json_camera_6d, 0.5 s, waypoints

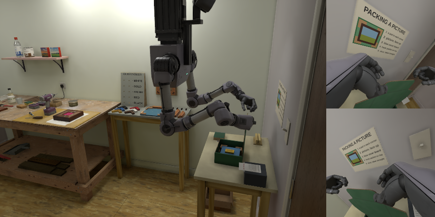R 469 74 1284, 35 21 91, 93 2 -37, 26, tips 15 27 125, 22 67 125, 5 67 125, -11 40 66, -27 38 59. L 553 5 1476, -32 74 -59, -90 -5 42, 25, tips 15 -27 124, 22 -67 125, 5 -67 125, -11 -40 66, -27 -38 59. Base. Camera 811, -4 -95 -32
{"right": {"position": [0.469, 0.074, 1.284], "rotation": [0.095, -0.978, 0.183, 0.930, 0.022, -0.366], "gripper": 0.026, "thumb": [0.015, 0.027, 0.125], "index": [0.022, 0.067, 0.125], "middle": [0.005, 0.067, 0.125], "ring": [-0.011, 0.040, 0.066], "little": [-0.027, 0.038, 0.059]}, "left": {"position": [0.553, 0.005, 1.476], "rotation": [-0.286, -0.666, -0.689, -0.904, -0.050, 0.424], "gripper": 0.025, "thumb": [0.015, -0.027, 0.124], "index": [0.022, -0.067, 0.125], "middle": [0.005, -0.067, 0.125], "ring": [-0.011, -0.040, 0.066], "little": [-0.027, -0.038, 0.059]}, "base": [0.000, 0.000, 0.000]}

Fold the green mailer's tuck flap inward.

{"right": {"position": [0.486, 0.084, 1.330], "rotation": [0.096, -0.978, 0.183, 0.931, 0.022, -0.366], "gripper": 0.026, "thumb": [0.015, 0.027, 0.125], "index": [0.022, 0.067, 0.125], "middle": [0.005, 0.067, 0.125], "ring": [-0.011, 0.040, 0.066], "little": [-0.027, 0.038, 0.059]}, "left": {"position": [0.538, 0.042, 1.447], "rotation": [-0.287, -0.666, -0.689, -0.904, -0.050, 0.424], "gripper": 0.025, "thumb": [0.015, -0.026, 0.124], "index": [0.022, -0.067, 0.125], "middle": [0.005, -0.066, 0.125], "ring": [-0.011, -0.040, 0.066], "little": [-0.027, -0.038, 0.059]}, "base": [0.000, 0.000, 0.000]}
